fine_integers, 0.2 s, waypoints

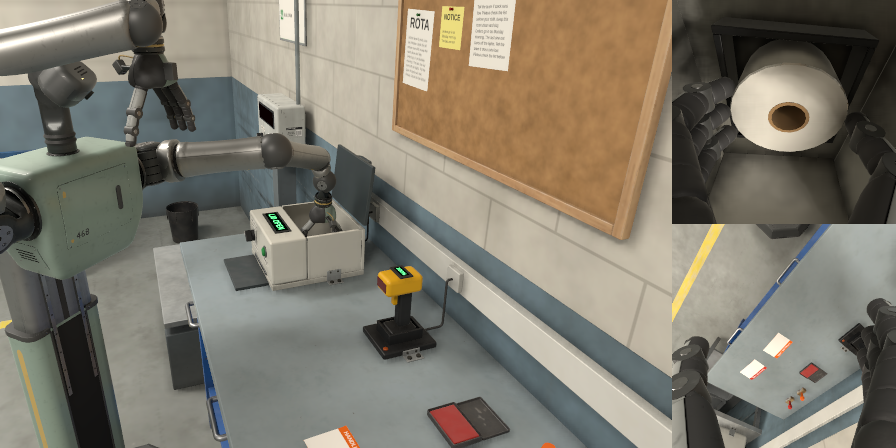R 360 -13 617, 0 0 -100, 0 100 0, 126, tips 0 -75 145, 23 74 147, 0 74 147, -23 74 147. L 381 688 83, -12 12 -99, -71 -71 0, 98, tips 0 62 144, 23 -47 147, 0 -53 146, -23 -50 147. Camera 1097 -806 858, -37 84 -40, 91 41 1
36049,-1316,61748,14,-31388,47,12610,0,-7531,14509,2303,7363,14674,0,7363,14674,-2303,7363,14674,38128,68848,8331,-28369,11703,2366,9790,0,6234,14413,2303,-4732,14675,0,-5326,14639,-2303,-4973,14674

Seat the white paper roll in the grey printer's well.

36033,-1384,61756,13,-31401,23,12610,0,-7528,14510,2303,7360,14675,0,7360,14675,-2303,7360,14675,38106,68931,12361,-28381,11706,2363,11113,0,6802,14412,2303,-6168,14678,0,-6256,14640,-2303,-6157,14675
